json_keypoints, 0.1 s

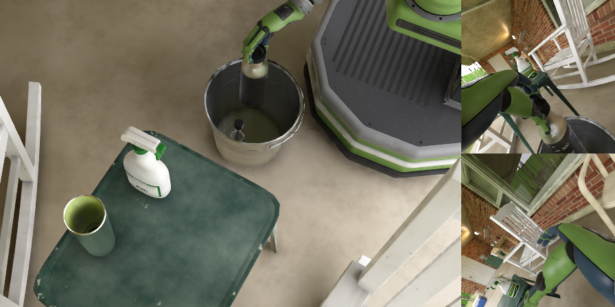R 626 -2 736, -22 97 -14, 98 21 -6, 118, tips 15 -28 141, 23 110 144, 6 110 144. L 402 315 460, 17 44 -88, -36 -81 -47, 50, tips 15 -8 147, 23 -72 144, 6 -73 144. Camera 161 1153 1834, 13 -37 -92, -92 -40 3
{"right": {"points": [652.2, -118.3, 752.8, 558.8, -16.9, 740.2, 693.6, 12.0, 731.3], "thumb": [15.1, -27.7, 140.8], "index": [23.2, 110.2, 143.8], "middle": [6.2, 110.4, 143.8]}, "left": {"points": [381.7, 263.1, 566.2, 389.7, 287.3, 443.8, 414.7, 343.6, 476.5], "thumb": [15.0, -8.0, 147.3], "index": [22.9, -72.4, 144.4], "middle": [6.1, -73.1, 144.1]}}

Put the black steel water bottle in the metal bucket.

{"right": {"points": [652.2, -118.2, 752.9, 558.8, -16.7, 740.1, 693.6, 12.2, 731.4]}, "left": {"points": [374.1, 245.4, 499.8, 384.0, 275.4, 380.9, 403.7, 319.5, 406.1], "thumb": [16.6, -28.4, 148.4], "index": [20.9, -54.5, 139.7], "middle": [6.1, -62.6, 140.7]}}
